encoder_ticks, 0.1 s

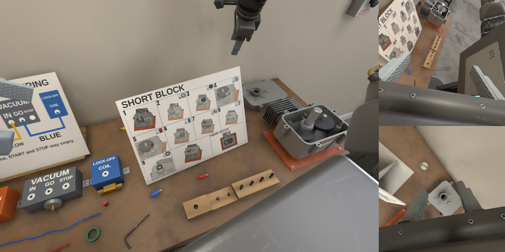R joints 131 48 -129 89 -71 8 -112, 608 -474 307, 35 -12 -93, 79 -50 36, 54. L joints 95 39 -38 132 -65 34 -47, 332 69 480, -13 -81 -56, -97 -3 26, 110. Torso joints 732. Base. Camera 118 -36 623, 57 -30 -77, -47 -88 0
3534,2594,578,3061,1243,2142,779,54,3134,2489,1616,3552,1312,2436,1519,110,732,0,0,2048

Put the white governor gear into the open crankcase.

3447,2650,604,2973,1300,2147,698,54,3133,2488,1616,3554,1313,2434,1521,110,733,0,0,2048
